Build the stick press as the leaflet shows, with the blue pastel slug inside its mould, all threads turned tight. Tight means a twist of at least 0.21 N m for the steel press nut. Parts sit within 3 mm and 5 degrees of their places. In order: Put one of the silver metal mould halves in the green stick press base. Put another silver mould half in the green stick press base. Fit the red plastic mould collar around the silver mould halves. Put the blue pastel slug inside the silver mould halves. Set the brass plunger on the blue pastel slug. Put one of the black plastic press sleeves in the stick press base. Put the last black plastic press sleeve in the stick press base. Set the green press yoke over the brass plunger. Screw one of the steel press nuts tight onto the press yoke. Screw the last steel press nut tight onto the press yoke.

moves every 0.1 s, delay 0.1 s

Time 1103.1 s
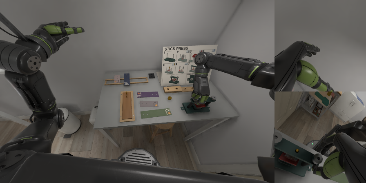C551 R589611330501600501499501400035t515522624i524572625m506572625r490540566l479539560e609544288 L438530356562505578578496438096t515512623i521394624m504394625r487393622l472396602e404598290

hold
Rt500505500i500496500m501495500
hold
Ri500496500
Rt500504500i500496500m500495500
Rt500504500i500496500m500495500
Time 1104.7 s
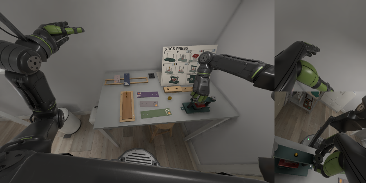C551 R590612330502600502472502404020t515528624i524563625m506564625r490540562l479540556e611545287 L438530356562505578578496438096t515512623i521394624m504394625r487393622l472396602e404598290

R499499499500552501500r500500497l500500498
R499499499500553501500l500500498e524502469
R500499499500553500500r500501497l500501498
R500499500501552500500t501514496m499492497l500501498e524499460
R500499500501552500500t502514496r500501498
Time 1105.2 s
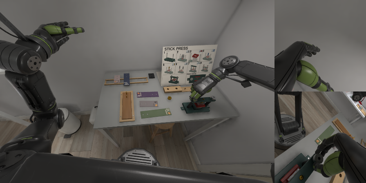C551 R590612331502600501404502471019t515528624i524562625m507563625r490541558l479541553e622546272 L438529356562505578578496438096t515512623i521394624m504394625r487393622l472396602e404598290

R500499500501552501500t502516495i499493498m499491497l500501498
R500499500501549501500t501513496i499494498m500492497r499501499e514499462
R500499500500546500500t501515496i499493498r499501499
R500499500500541500500t501512497i499494499
R500499500501536500500t501514496i499493498r500501499
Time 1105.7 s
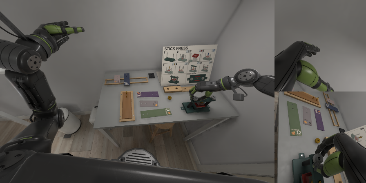C551 R590612331502600500419501559019t515529624i524563625m506563625r490542557l478542551e632545251 L438529357562505578578496438096t515512623i521394624m504394625r487393622l472396602e404597291

R500499500501534500500m499491497
R500499500500533500500i499494498m499492497r500501499
R500499500500533500500t501516495i498494498
R500499500500533500500t501518495i498493498m500491496
R501499500500535500500t501519494i498492498m500490496
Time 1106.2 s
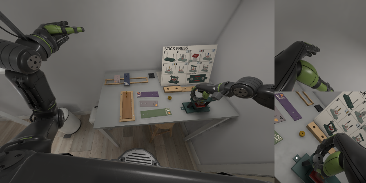C551 R590612331501600501470500595019t515528624i524562625m506563625r490543556l478542551e633546243 L438529357562505578578496438096t515512623i521394624m504394625r487393622l472396602e404597291

R501499500500538500500
R501499500501540500500
R501499500501545500500
R501499500500550500500
R501499500500553500500
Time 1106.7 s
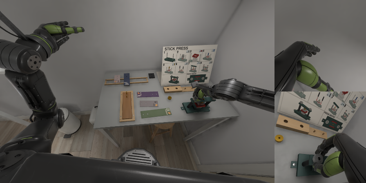C551 R590611331500600501545499589019t515528624i523562625m506563625r490543556l478542551e631545252 L438529357562505578578496438096t515512623i521394624m504394625r487393622l472396602e404597291

R501499500500553500500
R501499499500553500500
R500499499499554500500e473500543
R500499499499554500500
R500499498499553500500e473490532
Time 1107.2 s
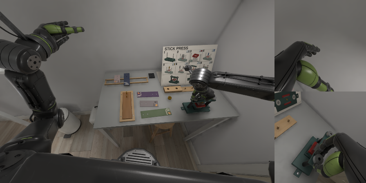C551 R590611331500600502600499510019t514528624i523561625m506562625r490543556l478542551e620545276 L438529357562505578578496438096t515512623i521394624m504394625r487393622l472396602e404597291

R500499498499545500500t503520494i499494498e477481524
R499499498499534500500e481481517
R499499498500520501500t503519494
R500499498500508501500t502513497i500496499m500493497
R500499498
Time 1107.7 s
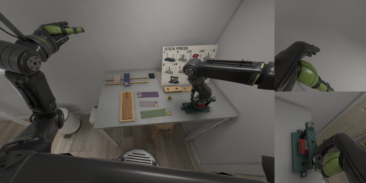C551 R590612331501600502586500449019t515528624i523562625m506563625r490543556l478542551e610539286 L438530356562505578578496438096t515512623i521394624m504394625r487393622l472396602e404598290

hold
Rt501512497i499496499
Rt500506499i499498500m500497499
Rt500499500i500501500m500501500
R500499499500492500500t500497500i500502500m500502500
R500499499500480500500t500496500i500505500m500504500
R500499499500467500500t500493500i500509500m500508500r500499502l500499501e508492490
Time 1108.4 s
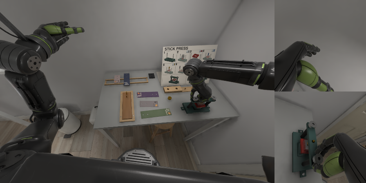C551 R590612331501600501590500457024t515526624i524564625m507565625r490543556l478542551e610539286 L438530356562505578578496438096t515512623i521394624m504394625r487393622l472396602e404598290

R501499500501455500500t500495500r500498506l500498505
R500499500501448500500t500498500i500505500r500499505l500498504e520493475
R500499499500446500500i500501500m500501500r500499503l501499506
R500498499500446500500t500501500r500500502e529509459
R500499499500447500500r500500502l501499504
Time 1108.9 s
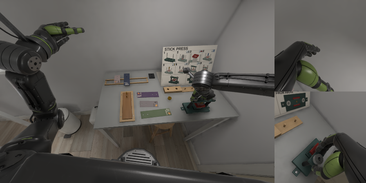C551 R590612331501600501590499544036t515521624i524572626m507572625r490541561l478540556e619536275 L438530356562505578578496438096t515512623i521394624m504394625r487393622l472396602e404598290

R500499499501447500500r500500502l500500502e527519448
R500498500501447500500r500500502
R501499499501451500500r500500502l500500501
R501499499500457501500r500500502
R500499499500461501500
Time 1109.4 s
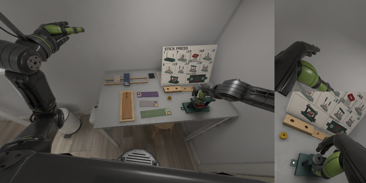C551 R590612331502600500514499599035t515521624i524572626m507572625r490541564l478539559e632544249 L438529357562505578578496438096t515512623i521394624m504394625r487393622l472396602e404598291

R500499500501465501500r500499501
R500498500501468500500r500499501e500498496
R500498500500469500500
R500498500500468500500e500505505
R500499499500466500500
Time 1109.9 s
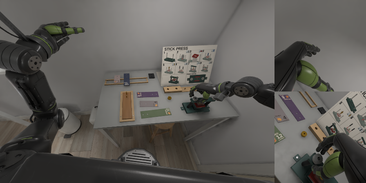C551 R590612331502600501452500588035t515521624i524572626m507572625r490540566l479539560e633545243 L438530357562505578578496438096t515512623i521394624m504394625r487393622l472396602e404598291

R500500498500465500500
R499499499500462500500
R499499499500457500500
R499498499500452500500e488498537
R498498499500448500500
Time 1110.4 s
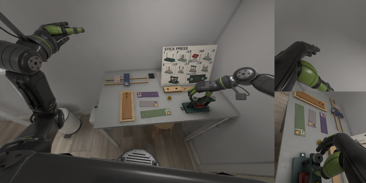C551 R590612331502600501405502532035t515521624i524572626m507572625r490540566l479539560e631547253 L438530357562505578578496438096t515512623i521394624m504394625r487393622l472396602e404598291

R498498499500447500500
R499499499500446500500e476500544
R500499499500446499500
R500499498500446499500e472497540
R500500498499449499500
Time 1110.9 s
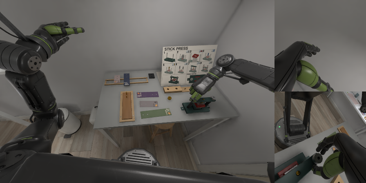C551 R589612331501600502422502437035t515521624i524572626m507572625r490540566l479539560e620547275 L438530356562505578578496438096t515512623i521394624m504394625r487393622l472396602e404598290

R500499499500459498500
R501499498500472498500
R501499498500486499500
R501499499
hold
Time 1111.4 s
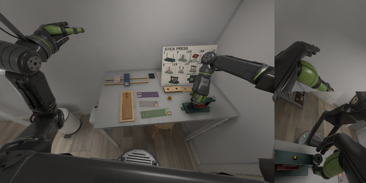C551 R589612330501600501467502406035t515521624i524572626m507572625r490540566l479539560e612547285 L438530356562505578578496438096t515512623i521394624m504394625r487393622l472396602e404598290

hold
Rt500505500i500494500m500495500
hold
Rt500505500i500494500m500495500
Rt500505500i500494500m500495500
Rt500504500i500494500m500495500
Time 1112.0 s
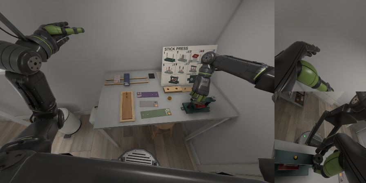C551 R590612330501600501467502406026t515526624i524566626m507567625r490540566l479539560e612547285 L438530356562505578578496438096t515512623i521394624m504394625r487393622l472396602e404598290

Rt500499500i500494500m500495500
Rt500503499i499497499m500499499
R500500499t501511497i499495498m499496498r500501499l500500499
Rt502520495i498492497m499493497r500500497l501500497
Rt502522493i498490496m499491496
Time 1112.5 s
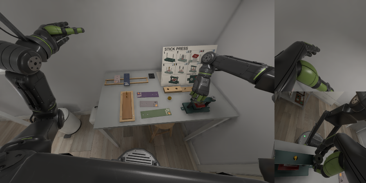C551 R590612330501600501467502406021t515527624i524563626m506564625r490540565l478539559e612547286 L438530356562505578578496438096t515512623i521394624m504394625r487393622l472396602e404598290

R499499499500503500500r500500497
R499499498500514499500i498489497r500500497l501500497
R499499498500527499500t502520494e509501490
R499499499500540500500r500500497
R499499499501549500500r500500497l500500498e522501472
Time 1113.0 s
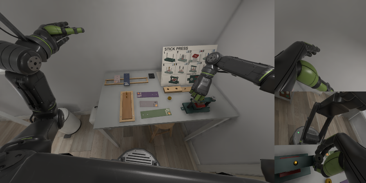C551 R590612330503600501441502419019t515528624i524563626m506563625r490540561l479539555e614547283 L438530356562505578578496438096t515512623i521394624m504394625r487393622l472396602e404598290

R500499499501553500500
R500499499501554501500e525499460
R500499500501554501500r500501498l500501498
R500499500501553500500
R500499500501551500500
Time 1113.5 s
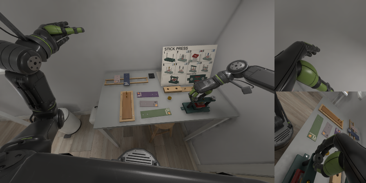C551 R590612331502600500400502507019t515529624i524563626m506563625r491540558l479540552e627547264 L438529356562505578578496438096t515512623i521394624m504394625r487393622l472396602e404598291

R500500500501549500500t502520494i498488496r499501499l500501499e511497464
R500500500501543500500
R500499500501537500500
R500499500500534500500r500502499l500501500
R500500500500534500500
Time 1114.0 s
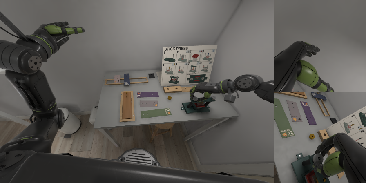C551 R590612331502600500437501578019t515528624i524562626m506563625r490541556l478541551e633546246 L438530357562505578578496438096t515512623i521394624m504394625r487393622l472396602e404598291

R500500500501534500500
R501499500501534500500
R501499500500535500500
R501499500500538499500
R501499500501541499500
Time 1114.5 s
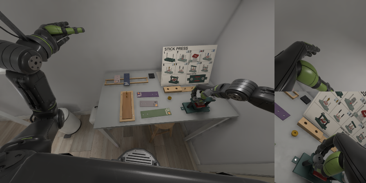C551 R590612331501600500497500600019t515528624i524562626m506563625r490543556l478542551e633547244 L438530357562505578578496438096t515512623i521394624m504394625r487393622l472396602e404598291

R501499500501546500500
R501499500501551500500
R501499500500554500500
R502499500500554500500
R501499499500554499500
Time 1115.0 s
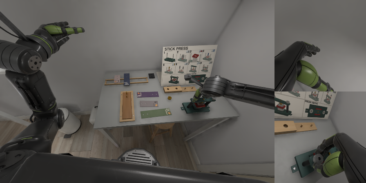C551 R589612331500600501578499563019t514528624i523562626m506563625r490543556l478542551e628546263 L438530357562505578578496438096t515512623i521394624m504394625r487393622l472396602e404598291

R501499499500555499500e475502541
R501500498499554500500e472494537
R501500498499553500500e473483531
R500499497500544500500i499491497m500492498e477482523
R500499498500532500500e483484515
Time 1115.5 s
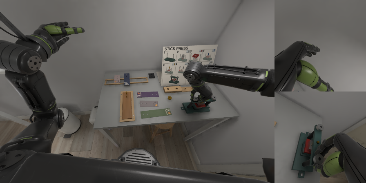C551 R590612331502600502595499469019t514528624i523561625m506563625r490543556l478542551e614544283 L438530356562505578578496438096t515512623i521394624m504394625r487393622l472396602e404598290

R500498498500518500500t503519494i499492497m500493498
Rt503515496i499494498m500494498
R500499498
Rt503517495i498492497m500493497
Rt502515496i498493498m500494498
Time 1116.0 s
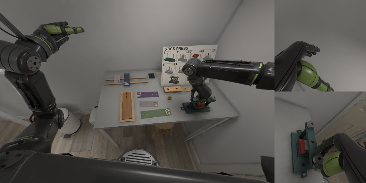C551 R590612331502600502586499448019t514528624i524561625m506563625r490543556l478542551e610539287 L438530356562505578578496438096t515512623i521394624m504394625r487393622l472396602e404598290

Rt501506499i499497499m500498499
R500499499500499501500t500499500i500501500m500501500
R500499498500490501500t500497500i500503500m500503500
R500499498500478500500t500495500i500505500m500505500e504494495
R500499499500464499500t500493500i500510500m500508500r500499502l500499501
R500499500500453500500t500495500m500506500r500498506l501498505
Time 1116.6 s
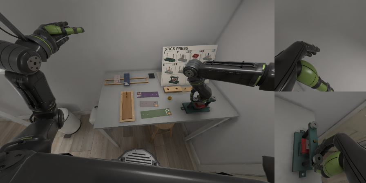C551 R590612331501600501593499463026t514525625i524565625m507566625r490543556l478542551e611538285 L438530356562505578578496438096t515512623i521394624m504394625r487393622l472396602e404598290

R500499499500448500500t501499500i500505500r500499505l500498504e520493474
R500499499500447500500r500499503l501498504
R500499499500447500500r500498503l500499504e529509459
R500499500500446500500r500498504l501500504
R501499499500446500500e527520447
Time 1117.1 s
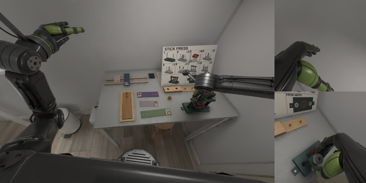C551 R590612331501600501583498556036t515522625i524572626m507572625r490541561l479539556e623538270 L438530356562505578578496438096t515512623i521394624m504394625r487393622l472396602e404598290

R501499499500447500500
R500499499500452501500r500501501l500500501
R500499500500458501500r500501501
R500499500500462501500r500501501
R500499500500465501500
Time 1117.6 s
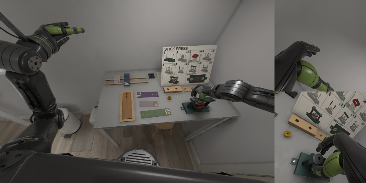C551 R590613331502600500504500600035t515522625i524572626m507572625r490540565l479539560e632545247 L438530357562505578578496438096t515512623i521394624m504394625r487393622l472396602e404598291

R500499500500467501500
R501498499500467500500
R501498499500467500500
R500499499500466500500
R499499499500465500500
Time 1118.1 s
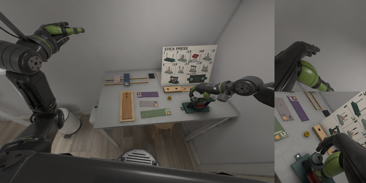C551 R590613331502600500443501582035t515522625i524572626m507572625r490540566l479539560e633546245 L438530357562505578578496438096t515512623i521394624m504394625r487393622l472396602e404598290

R498499499500460500500
R498498499500454501500
R499498499500450501500
R499499499500448500500
R499499499500447500500e478501546
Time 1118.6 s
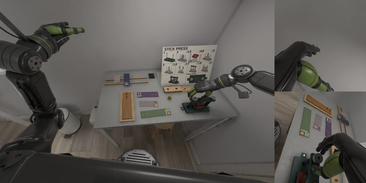C551 R590613331502600501401502516035t515522625i524572626m507572625r490540566l479539560e629547259 L438530357562505578578496438096t515512623i521394624m504394625r487393622l472396602e404598290

R499499499500446499500
R500499498500446499500e473499542
R500499498499446499500
R500498499499453498500e475496530
R500499499500465498500
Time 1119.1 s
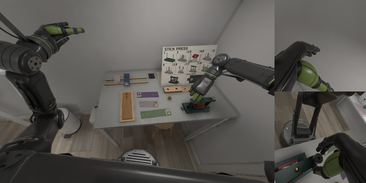C551 R589613330501600502434502425035t515522625i524572626m507572625r490540566l479539560e616548280 L438530356562505578578496438096t515512623i521394624m504394625r487393622l472396602e404598290

R501499499500479499500
R501499498500491499500
hold
hold
Rt500502500i500498500m500499500
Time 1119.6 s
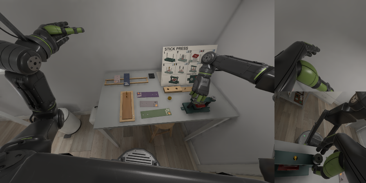C551 R589612330502600502465502406035t515522625i524572626m507572625r490540566l479539560e612546285 L438530356562505578578496438096t515512623i521394624m504394625r487393622l472396602e404598290

Rt500506500i500494500m500495500
hold
R500500498t500505500i500494500m500495500
Rt500505500i500494500m500495500
Rt500500499i500494500m500495500
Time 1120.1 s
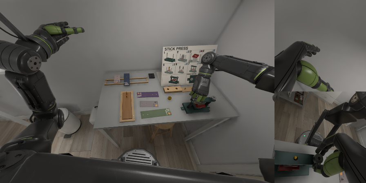C551 R590612330502600502465502406024t515527625i524566626m507567625r490540566l479539560e612546285 L438530356562505578578496438096t515512623i521394624m504394625r487393622l472396602e404598290

Ri500494500m500495500
Rt500504499i499498499m500499499
Rt501513497i499496498m499497498r500500499l500500498
R500499500t502521495i498493497m499494497r500500497
Rt502523494i498490497m499491497l501500497
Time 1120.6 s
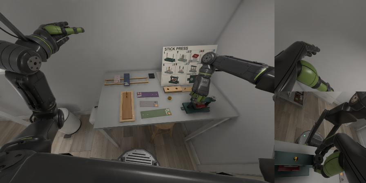C551 R590612330502600502465502406021t515527624i524563625m506564625r490540565l478539559e612546285 L438530356562505578578496438096t515512623i521394624m504394625r487393622l472396602e404598290

R499499498500507500500i498489497r500500497l501501497
R499499498500518501500t503520494r500500497
R499499498500532501500t502517495i499490497m500493497r500500497l501500498e511501489
R499499499500545500500t503520494i499490497m500493497r500500497l500500498
R499499499500551500500t503521493i498489496r500500497l500500498
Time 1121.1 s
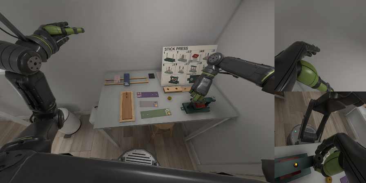C551 R590613330502600501434502425019t514529624i524563626m506563625r490540561l479540555e615547282 L438530356562505578578496438096t515512623i521394624m504394625r487393622l472396602e404598290

R500499499501553500500t502518495i498491497m500494497l500500498e525501463
R500499499501554500500t503520494i498490497m500493497r500501498l500501498
R500499499501554500500i498489496m500492496l500501498
R500499500501552500500m500492497r499501498e518499457
R500499500501550501500r499501499l500501499
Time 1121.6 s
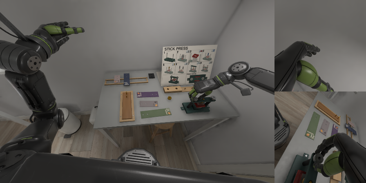C551 R590613331503600500401503516019t514529624i524563625m506563625r491541558l479541552e628548261 L438529356562505578578496438096t515512623i521394624m504394625r487393622l472396602e404598291

R500499500501546500500
R500499500500540500500t502515496i499491498m500494498r500501499l500501499e506497475
R500499500500536500500t502516495i499490497r500502499
R500499500501534500500t502517495m499493497
R499499499501533500500
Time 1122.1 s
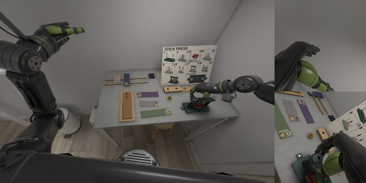C551 R590613331502600500442501581019t515529624i524563626m507563625r490543556l478542551e633547246 L438530357562505578578496438096t515512623i521394624m504394625r487393622l472396602e404598291

R500499499500534500500t502515496i498492498m499495498
R500499500500534500500t502517495i498491497m500494498
R500499500500536500500t503518494i498490496m500493497
R500499500501539500500t503520493i498488496m500492497
R500499500501543499500
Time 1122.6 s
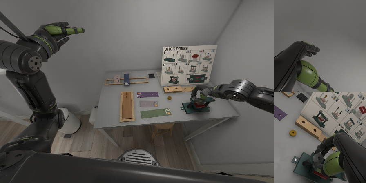C551 R590613331501600500503500600019t514529624i524563625m506563625r490543556l478542551e633547245 L438530357562505578578496438096t515512623i521394624m504394625r487393622l472396602e404598291

R500499500500548499500t503520494i498489497
R500499500500552500500
R501499500500554500500
R501499500500554499500
R501499499499554499500e474501545
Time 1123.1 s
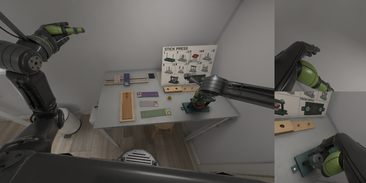C551 R590613331500600501583499556019t514528624i524562625m506562625r490543556l478542551e627546264 L438530357562505578578496438096t515512623i521394624m504394625r487393622l472396602e404598291

R501499499499554500500e474500539
R500500499499554500500e472490535
R500499499499550499500e473480529
R500498499499540499500e479482520
R501499499500527500500
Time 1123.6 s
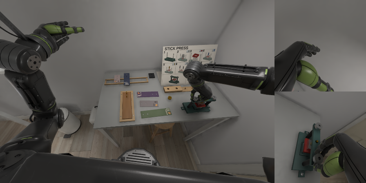C551 R590612331501600501594499465019t514528624i524562625m506563625r490543556l478542551e613542284 L438529356562505578578496438096t515512623i521394624m504394625r487393622l472396602e404597291

R501499499500513501500t505521493
hold
Rt505519494m500493497
Rt505520494
Rt503512497i498494498m500496498
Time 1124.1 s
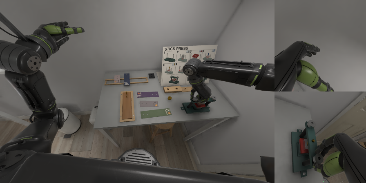C551 R590612331501600501586500449019t514528624i524562626m506563625r490543556l478542551e611541287 L438530356562505578578496438096t515512623i521394624m504394625r487393622l472396602e404598290

Rt500502500i500499500m500499500
R501499499500496500500t500498500i500502500m500502500
R501499499500485500500t500496500i500504500m500504500
R501499499500471500500t500493500i500509500m500508500r500499501l500499501e507494492
R500499498500457500500t501493500i500508500m500507500r500499502
R499499499500448500500t501497500r500498506l501498505e519490476
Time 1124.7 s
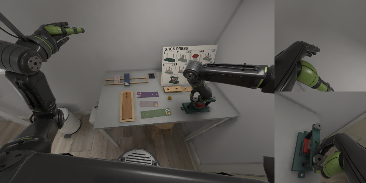C551 R590613331501600501598499479031t514523625i524569626m506569625r490543556l478542551e612540284 L438530356562505578578496438096t515512623i521394624m504394625r487393622l472396602e404598290

R500500499500444500500t501500500i500501500r500499504l501499503
R500499499500444501500r500497504l501498506
R499499499500444501500r500499505
R500499499500445500500l500499504
R500498499501448500500
